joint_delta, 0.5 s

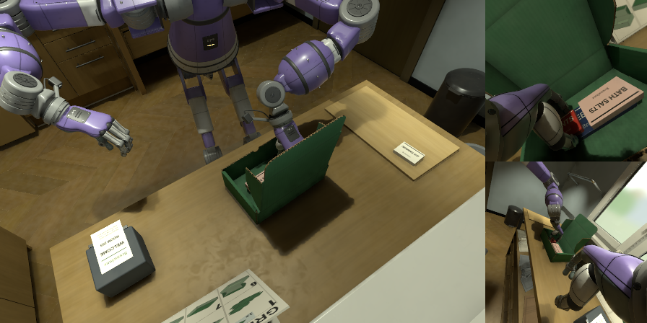R joints 79 103 -58 113 138 -53 -68, 388 -345 198, 9 15 -98, 48 86 17, 42, tips 15 18 124, 21 75 125, 4 75 125, -12 76 121. L joints 113 31 -111 112 37 -80 110, 510 80 33, 0 0 -100, -97 -26 0, 40, tips 15 -16 124, 23 -71 125, 6 -71 125, -10 -43 55. Torso joints 379. Base. Camera 954 -159 722, -59 14 -79, 33 94 -9

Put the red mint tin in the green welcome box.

R500500500500500500500501t500500500i500500500m500500500r500500500 L500500500500500500500507t500504500i500497500m500497500r500500500 B500500500
